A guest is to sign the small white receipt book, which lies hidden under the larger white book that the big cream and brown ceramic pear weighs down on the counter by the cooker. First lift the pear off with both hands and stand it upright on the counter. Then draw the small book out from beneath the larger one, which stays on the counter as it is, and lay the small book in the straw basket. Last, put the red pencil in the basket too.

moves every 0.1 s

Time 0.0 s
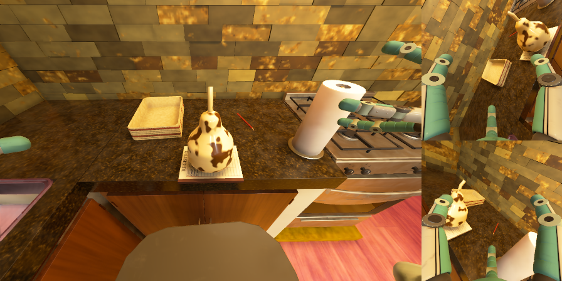C542 R568527312436507576577507564142t500418647i571541647m429541647e633587269 L424520292543529585577538448142t500582647i571459647m429459647e356550212

R500499499t500501500i499500500m501500500 L500499499t500499500i499501500m501501500
R500500499t500509500i492496500m508496500 L501500500499500499500t500491500i492505500m508505500
R499501500498500501500t500512500i490494500m510494500 L502502502497501498500t500488500i490506500m510506500
R497503501496499503500t500511500i491494500m509494500 L505505507493502497500t500489500i490505500m510505500
R496506502492499505500t500507499i491495499m509495499 L509509512488503494500t500492500i490505500m510505500
R494510504489498507500t500506500i497498500m503498500 L512513517484503492500t500494500i496502500m504502500
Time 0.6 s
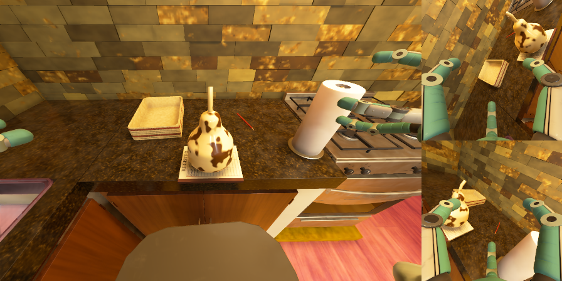C542 R568528313435508576576512564119t500432647i558534647m442534647e633587269 L426522294546533583577533445119t500568647i558466647m442466647e355549216

R492513505486498509500t500505500i497498500m503498500 L514516520481504490500t500495500i497502500m503502500
R491515506484497510500t500498501i494497501m506497501 L515518522479504490500t500502500i495503500m505503500
R490516506484497511500t500510502i478487500m522487500 L516519523478505489500t500490502i479513500m521513500
R490516506483497511500t500502500i499499500m501499500 L516519523478505489500t500498500i499501500m501501500
R490517506483497511500t500507499i495497499m505497499 L516519523478505489500t500490500i492505500m508505500
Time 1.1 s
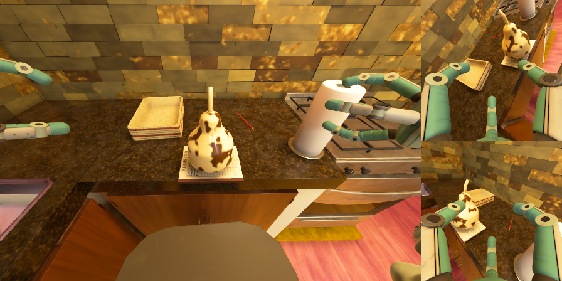C542 R564533315432514572571532562093t500439648i545526648m455526648e631590270 L431529301555546570576508435093t500560648i545474647m455474647e354547233

R489516506483497511500t500497498i510506499m490506499 L516519523478504489500t500503498i509494499m491494499
R489517506483497511500t500498499 L516519523478504489500t500503499i507496499m493496499
R488516506484497510500 L516519523478504489500
R488517505484498510500 L516519523478505489500
R487517505484498511500 L516519523479505489500
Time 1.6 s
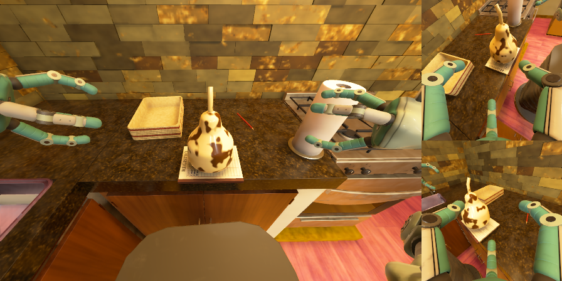C542 R559541318426520564561558553108t500438646i554531647m446531647e628594272 L439538311568556548570472434107t500562647i553469647m447469647e356548248

R487517504483498511500e487516508 L516519523479505489500
R486517504483498511500 L516520523479505489500
R486517504483498511500 L516520524478505489500
R485518503483498511500 L516520524478504489500
R485518503483498511500 L516520524478504489500
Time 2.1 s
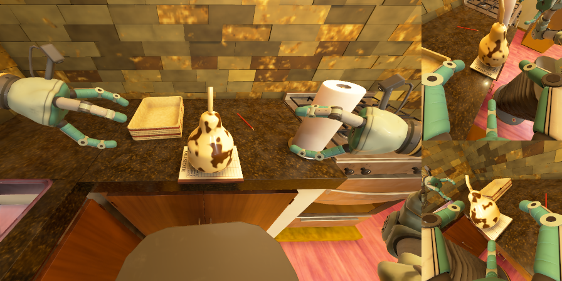C542 R554549320421522557549578539108t500438646i554531647m446531647e623600274 L445547320579556526559443442107t500562647i553469647m447469647e360553262

R484518502484498511500 L516520523478504489500
R483518502484499512500 L516520523478505489500
R481518501484499512500 L516520523478505489500
R480519501483499512500 L517521523479505489500e519515532
R480519501483499511500 L517520523479504489500e520515531
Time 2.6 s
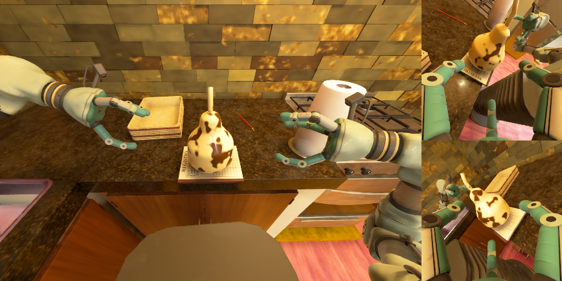C542 R547556321416521551536590522108t500438646i554531647m446531647e616609275 L451554329587548506546422458107t500562647i553469647m447469647e366560275

R480519500484499511500 L517521523479504489500e522518531
R479519500484499512500 L516521523478504489500
R478519500484499512500 L516521523478505489500
R474522502484499512500 L518522523478505489500
R469524505484499511500e465527498 L521523522479505489500
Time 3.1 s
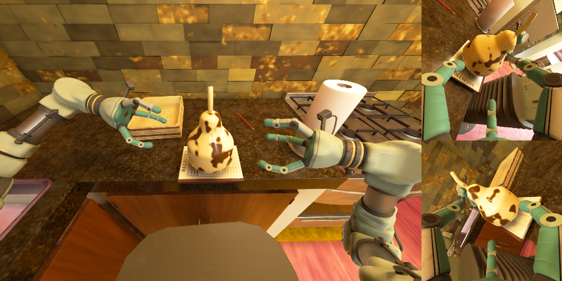C542 R538564321412518544519598498108t500438646i554531647m446531647e606618275 L459563339594531486529406485107t500562647i553469647m447469647e375568287

R466524507486499509500e463526499 L528525518480504490500
R465522510489500507500e465522501 L536527513482503491500
R470518509493500504500e472516501 L537524506487503494500
R478513507e481511502 L532519500492502496500
R487507504499500501500 L522510498
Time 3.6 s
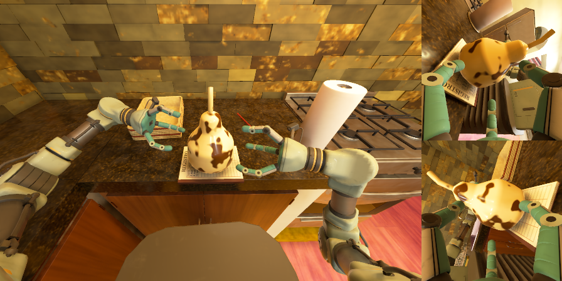C542 R525573325410516541510598484108t500438646i554531647m446531647e594627274 L471573344595516475518402505107t500562647i553469647m447469647e387577295

L512505497
R497500500
hold
hold
hold
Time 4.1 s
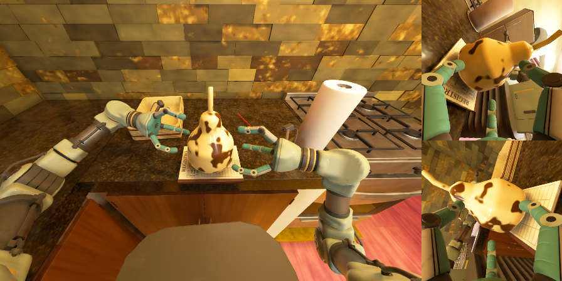C542 R523574326410516541510598484108t500438646i554531647m446531647e592628275 L474574343596515475517402506107t500562647i553469647m447469647e388579296

hold
hold
R501498498 L500498498
R501497498 L500497497
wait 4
R498499499 L503499498
R494500500 L506500497
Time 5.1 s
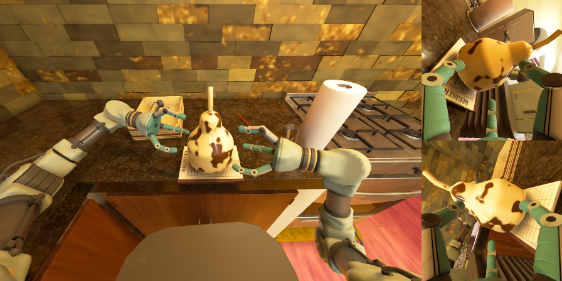C542 R523574325410516541510598484108t500438646i554531647m446531647e593627275 L474574343596515475517402506107t500562647i553469647m447469647e387579296

R488500503 L513500494
R483501505 L518501492
R480501506 L522501490
R479501506 L524502490
R481501505 L521501491
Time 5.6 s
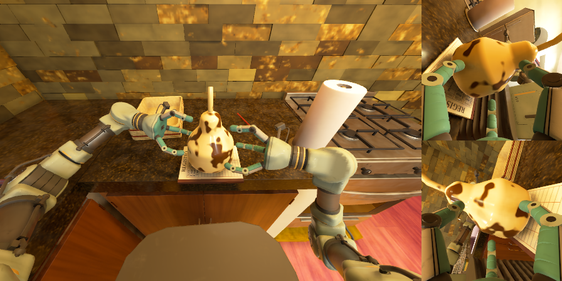C542 R517575327410516541510598484108t500438646i554531647m446531647e589628278 L481575340596515475517402506107t500562647i553469647m447469647e389581296

R484500504 L518500492
R486499504 L515499493
R487499503 L514499493
R488499503i496499500 L513499493500500500500i496500501
R488500503i494498501m503498501 L513499493m503501501
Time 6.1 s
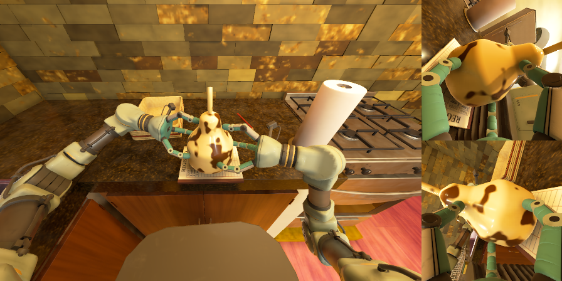C542 R512575329410516541511598484114t500438647i559533645m443533646e586627281 L486575339596516476518402506115t500562647i560468645m442468645e390582297

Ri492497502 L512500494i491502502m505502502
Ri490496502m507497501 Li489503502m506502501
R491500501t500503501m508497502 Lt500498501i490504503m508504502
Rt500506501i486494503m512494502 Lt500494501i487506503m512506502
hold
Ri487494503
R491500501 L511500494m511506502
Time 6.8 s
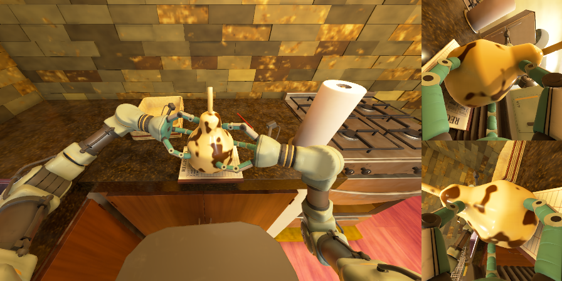C542 R512574330411515542509598484116t500439646i561534645m441534645e585628281 L486574339596515477517402506116t500561646i561467645m442467646e390582297

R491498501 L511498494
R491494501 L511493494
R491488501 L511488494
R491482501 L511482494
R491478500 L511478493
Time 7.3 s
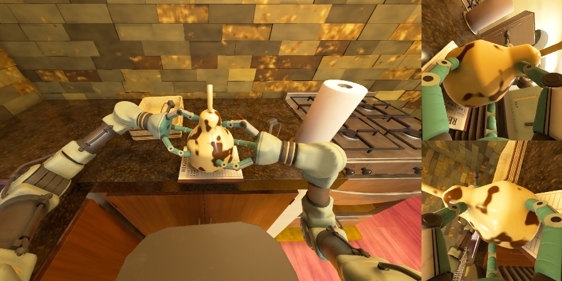C542 R512572330411515542509598483115t500443646i561536645m442535645e585626283 L486572339596515477517402507114t500558647i561465645m443465646e390581296

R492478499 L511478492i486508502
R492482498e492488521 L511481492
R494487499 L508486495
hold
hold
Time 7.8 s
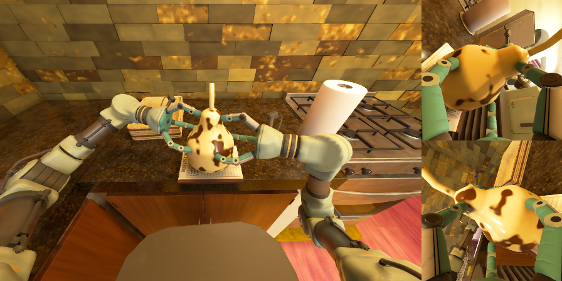C542 R511566330411516542510598483113t500444647i562536645m443533646e584622290 L487567338596516476518402506113t500556647i561465645m442466646e390578298

hold
L507497495
hold
R497498499
R500497500 L511497496500502499500
R505497500501500501500 L516496497
R514496500501502501500 L526495498500504499500
R524496500501503501500 L537495500500505499500
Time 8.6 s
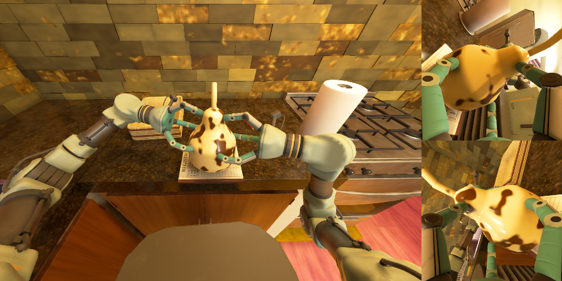C542 R512566330411516542510598483113t500444647i562536645m443533646e586621289 L489566339596516476518402506113t500556647i561465645m442467646e393578299

R537496500500505501500 L550495501500507499500
R547496501500506501500 L560495503500508499500
R554497501501507501500e528500475 L568496504500509499500
R558498501501508500500e527501472 L572497504500510499500
R559500501501508500500e525502469 L574500504500510499500
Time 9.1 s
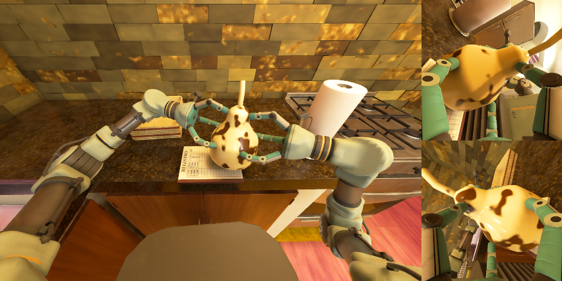C542 R532566331415516551508598482113t500444647i562536645m443533646e598621280 L510566342593516467519402505113t500556647i561465645m442467646e410576310

R559502501501508500500e524502467 L574502504500510499500
R559505501501508501500e521503466 L573504503500510499500
R557507501501508501500e518504467 L572505503500510499500
R551511501501507501500e512506468 L565510501500509500500
R542515501501505500500e506508470 L555514500500507499500
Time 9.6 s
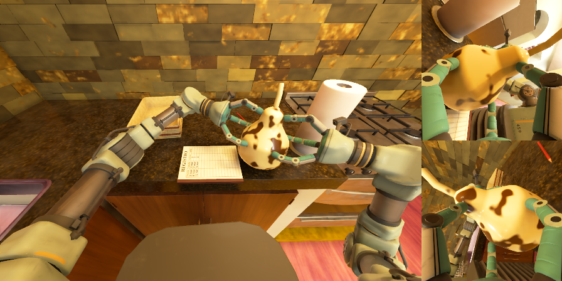C542 R557568332422516561506598481113t500444647i562536645m443533646e607622266 L536569345588516455519402502113t500556647i561465645m442467646e439571318

R526519501501503500500 L538519497500505499500
R511521501 L522520495
R500520500 L510518494
R496518500 L506517493
R495516502 L506516494
